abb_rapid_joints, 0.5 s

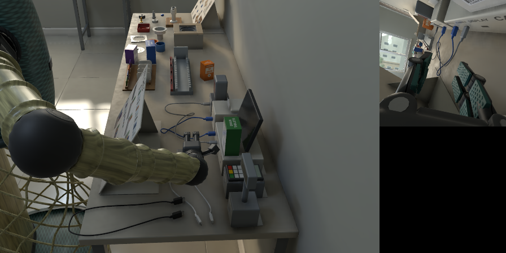R joints 113 68 30 110 16 -38 -44, 638 -282 99, 22 92 -33, -2 -33 -94, 50. Torso joints 730. Base. Camera 393 -1218 853, 20 79 -58, 97 -24 1
MoveAbsJ [113.2,68.2,29.6,109.9,15.7,-37.8,-43.7], vmax, fine, tool0;
g_MoveTo 50.2;
Set_torso [730.4];
Set_base [0.0,0.0,0.0];

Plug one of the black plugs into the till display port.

MoveAbsJ [133.4,58.3,9.6,113.1,-1.1,-34.5,-29.8], vmax, fine, tool0;
Set_base [-0.1,0.0,0.0];
